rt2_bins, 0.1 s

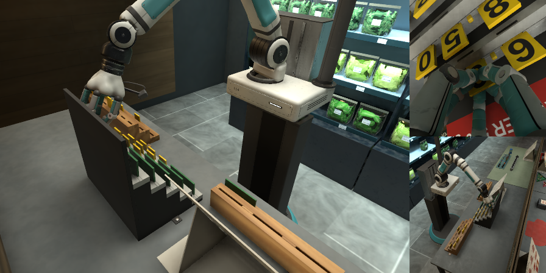R 703 -106 240, 45 2 -89, 89 1 45, 15, tips 0 -9 145, 11 -4 147, 8 17 148, -9 17 147, -12 -4 147. Base. Camera 925 573 627, -58 -61 -55, -74 68 3

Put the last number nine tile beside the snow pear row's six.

0 128 128 128 128 128 128 208 128 124 128 132 127 128 130 130 128 127 130 128 124 127 128 128 128 128
